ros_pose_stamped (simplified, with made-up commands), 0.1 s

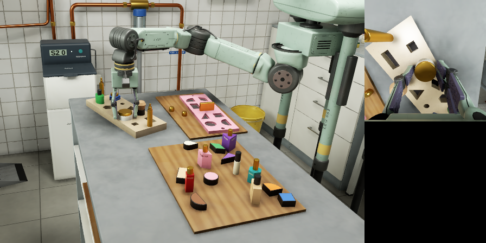R 809 -47 47, 0 0 -100, 99 -16 0, 53. Base. Camera 1038 1103 545, -32 -85 -41, -94 33 5
pose: {position: {x: 0.8089, y: -0.0466, z: 0.0472}, orientation: {x: -0.762, y: -0.648, z: 0.000, w: 0.002}}
gripper: {position: 0.0532}
base: {forward: 0.0000, left: 0.0000, turn_left: 0.000}

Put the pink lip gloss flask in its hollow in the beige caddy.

pose: {position: {x: 0.8076, y: -0.0432, z: 0.0785}, orientation: {x: -0.762, y: -0.648, z: 0.000, w: 0.002}}
